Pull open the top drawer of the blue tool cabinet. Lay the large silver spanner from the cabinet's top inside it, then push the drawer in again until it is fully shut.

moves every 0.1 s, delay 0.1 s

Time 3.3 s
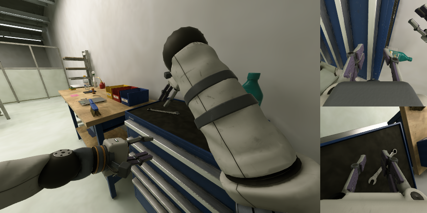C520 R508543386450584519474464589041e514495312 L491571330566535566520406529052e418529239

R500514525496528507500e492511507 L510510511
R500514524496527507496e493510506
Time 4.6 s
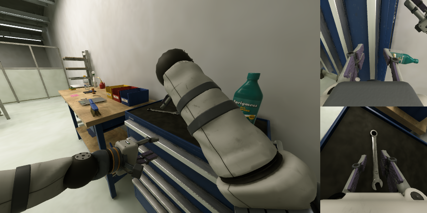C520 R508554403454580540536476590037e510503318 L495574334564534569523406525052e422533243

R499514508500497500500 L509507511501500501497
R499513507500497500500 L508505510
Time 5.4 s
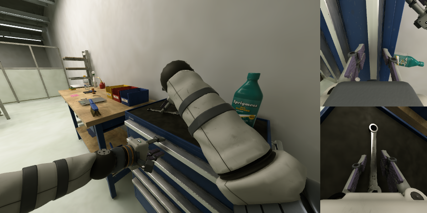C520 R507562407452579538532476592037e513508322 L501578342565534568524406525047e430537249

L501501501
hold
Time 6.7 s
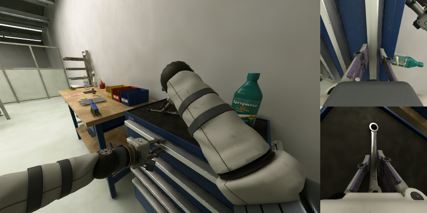C520 R508563407453580537531476592017e513508323 L502578342565533569523406524028e430538249

L498501498
L496501495
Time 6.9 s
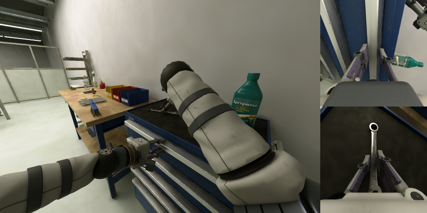C520 R507563407453580537531476592017e513508322 L501578342565533569523406524028e429538249

L492501491
L488501487
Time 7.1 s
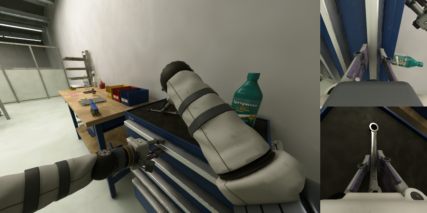C520 R507563407453580537531476592017e512508322 L501578342565533569522406524028e428539248

L482501480
L478501476
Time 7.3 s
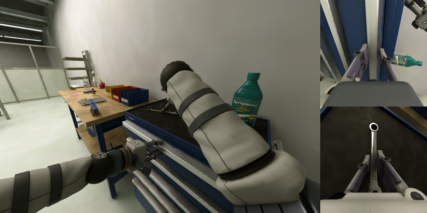C520 R507563407453580537531476592017e512508322 L497578338564533569522405524028e423539245

L475501473
L474501472
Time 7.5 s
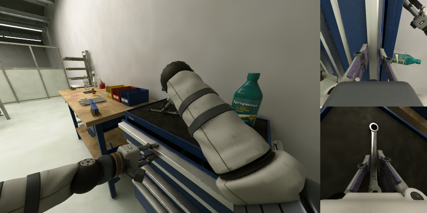C520 R508563407453580537531475592017e513508322 L494578334564533569522405524028e420539243

L472501470
L471501469
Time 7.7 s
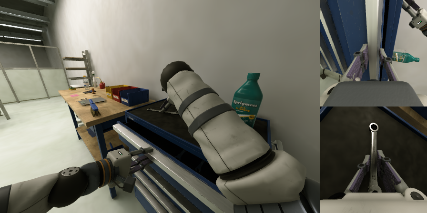C520 R507563407453580537531476592017e513508322 L486578326564533570522405524028e411538235

L471501469
L472501470
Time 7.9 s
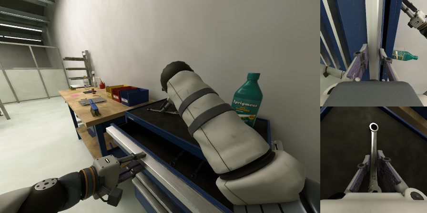C520 R507563407453580537531476592017e513508322 L482578321564533570522405524028e408538231

L474501472
L477501475
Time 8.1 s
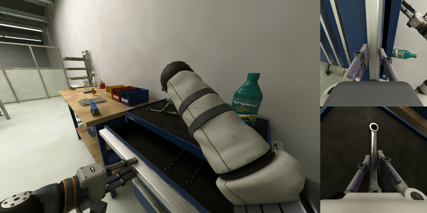C520 R507563407453580537531476592017e513508322 L476578315564533570522405524028e403538224

L480501479
L484501482
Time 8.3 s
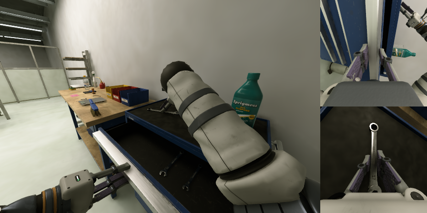C520 R507563407453580537531475592017e513508322 L471578310564533570522405524028e400537218

L490501489
hold
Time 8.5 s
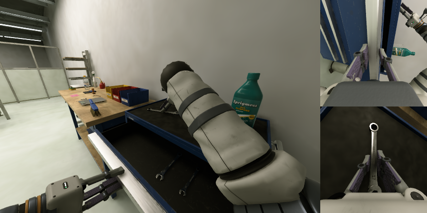C520 R507563407453580538531475592017e513508323 L468578307564532569522405524028e398537213

R501500501 L500500500500500500500
hold
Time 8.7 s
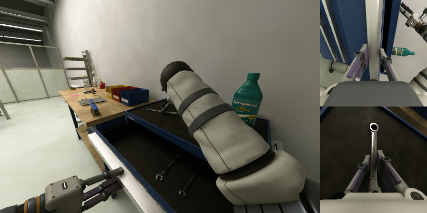C520 R507563407453580537531476592017e513508322 L468578307564532569522405524028e397537213

hold
hold
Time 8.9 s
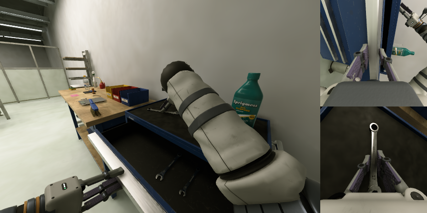C520 R508563407453580537531476592017e513508322 L468578306564532570522405523028e397538212

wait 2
Re505495499
Re509491498
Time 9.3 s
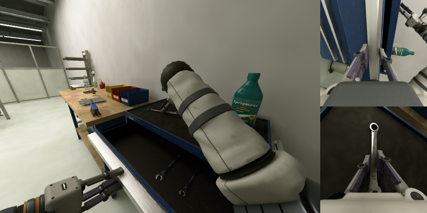C520 R507563407453580537531476592017e514507322 L468578307564532570522405523028e397538212

R500498499 L500500501499500501500
R501493498e505492497 L501500502
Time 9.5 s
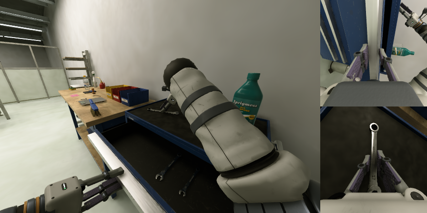C520 R507563407453580537532476592017e515506322 L468579307564532570522405523028e397538212

R499487495 L503501503498500502500
R498483491 L504501505
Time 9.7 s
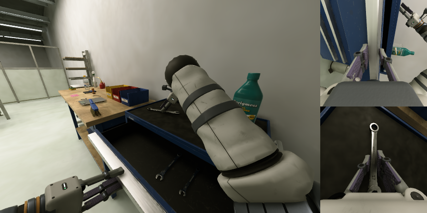C520 R508561407453580538532476592017e516505321 L468578307565532569522405523028e397538213

R493481485500501500500 L504501504497500502500
R486482479500502500500
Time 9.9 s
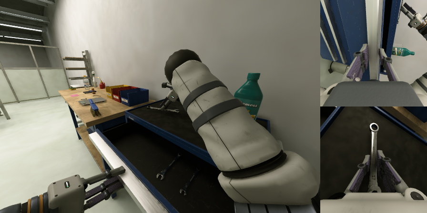C520 R507557404453580538532475592017e515502319 L469578308565532569522405523028e398538214

R477486473500502500500
R469492466499503500500e469488465
